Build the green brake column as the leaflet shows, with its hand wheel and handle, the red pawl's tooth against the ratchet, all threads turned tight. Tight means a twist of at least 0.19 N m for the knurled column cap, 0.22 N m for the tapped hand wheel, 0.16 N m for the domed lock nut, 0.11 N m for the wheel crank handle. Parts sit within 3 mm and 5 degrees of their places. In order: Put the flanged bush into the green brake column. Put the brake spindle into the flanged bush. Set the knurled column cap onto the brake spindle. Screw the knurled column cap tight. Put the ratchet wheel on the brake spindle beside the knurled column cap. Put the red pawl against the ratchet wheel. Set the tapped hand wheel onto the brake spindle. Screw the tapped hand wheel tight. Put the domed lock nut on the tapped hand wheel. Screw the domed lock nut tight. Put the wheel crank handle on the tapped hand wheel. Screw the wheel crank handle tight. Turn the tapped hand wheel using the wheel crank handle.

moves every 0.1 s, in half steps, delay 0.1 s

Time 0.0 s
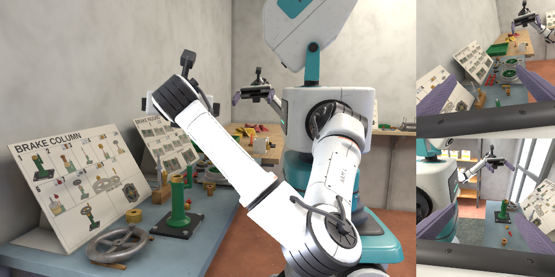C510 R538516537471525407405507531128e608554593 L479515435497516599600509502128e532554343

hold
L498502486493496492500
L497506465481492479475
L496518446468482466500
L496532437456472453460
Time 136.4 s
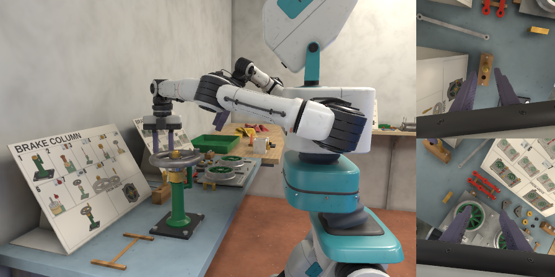C510 R504542547459591511487482598060e573503598 L455569501500600500600500499037e498504439

L501538498
L501546498
L500542500
L501532503
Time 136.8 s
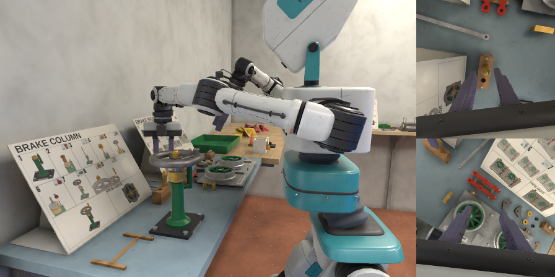C510 R504542547459591511487482598060e573503598 L455575500500600499600500499037e497507438

L500522500500500500463
L500512500
L500506500
hold
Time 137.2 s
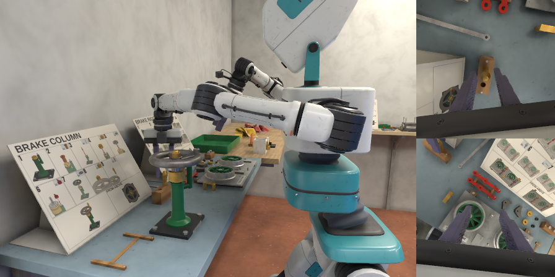C510 R504542547459591511487482598060e573503598 L455581501500600500600500499037e496510438

hold
hold
hold
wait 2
L500478500
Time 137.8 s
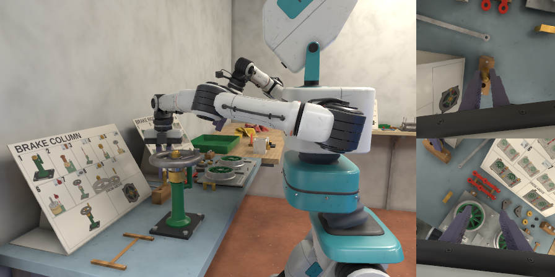C510 R504542547459591511487482598060e573503598 L456581501500600500600500499018e496510438

L502454496500494500500
L513434482500474500500e502450470
L526422466500454500500
L535420453501436498500
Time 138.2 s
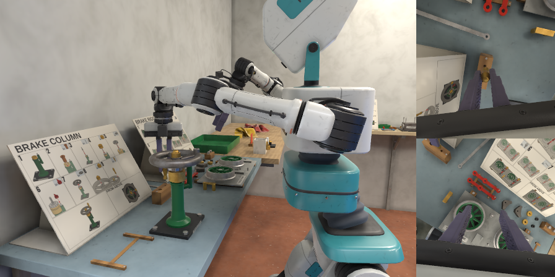C510 R504542547459591511487482598060e573503598 L457572499500600500600500508018e496504435

L540424448501424498500
L539430450501420498500
L538436452499420497500
L538442452499420497500e522444448
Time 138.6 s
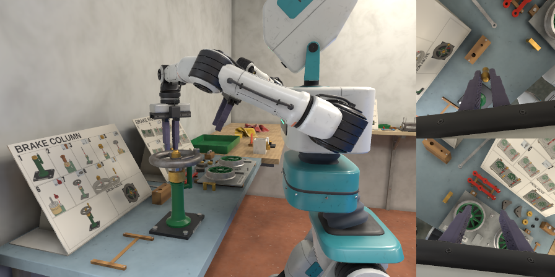C510 R504542547459591511487482598060e573503598 L465556489499600501581500558018e497490420

L539446450498420499500e528444449
L539446450498420499500e531450448
L540448448501420498500e533452447
L542450443501420498500
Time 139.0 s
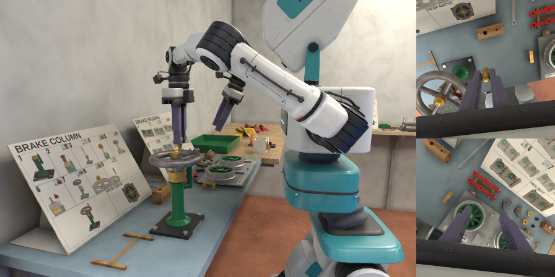C510 R504542547459591511487482598060e573503598 L473543478499600500533500594018e502478408

L547450438498422499500
L552454432498426499500
L553464430499432497500
L545480442499452497500
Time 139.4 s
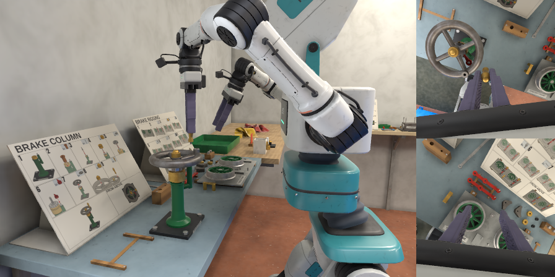C510 R504542547459591511487482598060e573503598 L483533464499600500475499597018e512468394

L531492462498472499500
L514500480498488499500
hold
L500500500
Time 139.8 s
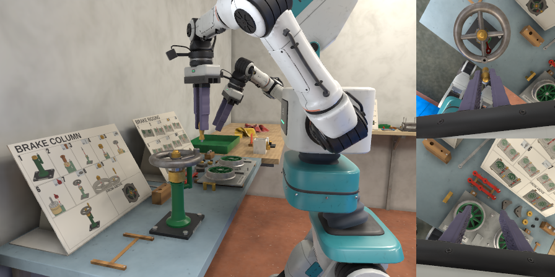C510 R504542547459591511487482598060e573503598 L490530455500600500451500587018e518465385

L499498502500500500500
L498500499
L487504494
L476508490
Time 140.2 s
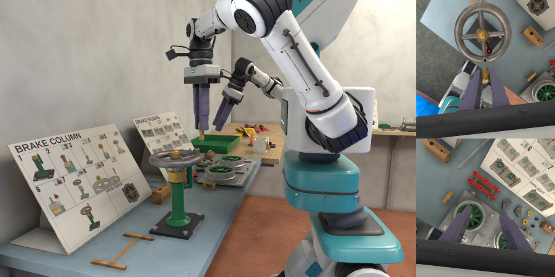C510 R504542547459591511487482598060e573503598 L490530455500600500451500587018e518465385

L479516492
L489520495
L496520498
L498516499
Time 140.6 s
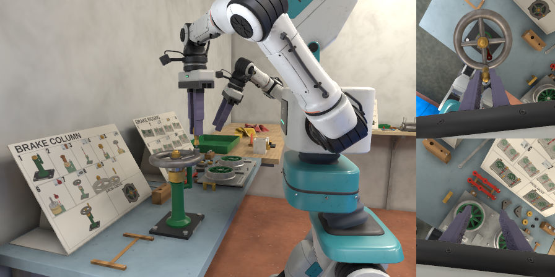C510 R504542547459591511487482598060e573503598 L486534453500600500451500587018e516467384

L500510500
hold
hold
L500500500500546500500e493508496
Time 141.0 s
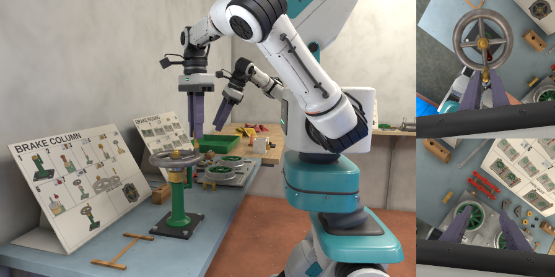C510 R504542547459591511487482598060e573503598 L486536453500600500451500587018e516468384

L500502500500594500500
L500500500500608500500
L500500500500608500500e477526493
L500500500500610500500
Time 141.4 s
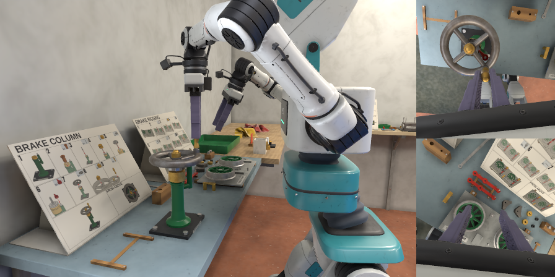C510 R504542547459591511487482598060e573503598 L486536453500600500515500599018e512472383

L500502500500610500500
L500502500500610500500e481526497
L500500500498610499500
L500500500498608499500
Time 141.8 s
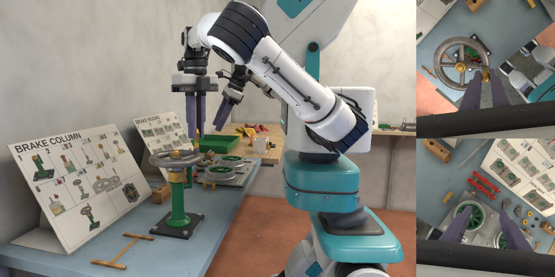C510 R504542547459591511487482598060e573503598 L486536453500600500584500554018e507478381

L500500500500608500500
L501500498500610500500e485524499
L500502500500610500500
L500502500498610499500
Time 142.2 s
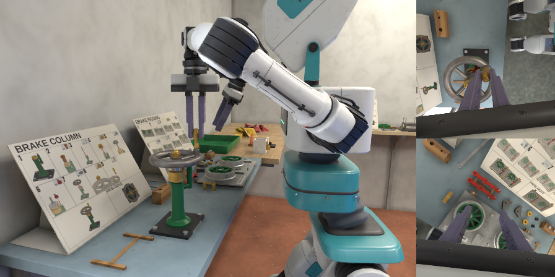C510 R504542547459591511487482598060e573503598 L486536453500600500597501474018e503484381

L500502500498610499500e487520504
L500500500500608500500
L501500498500608500500e498504499
L500502500498610499500e502498501
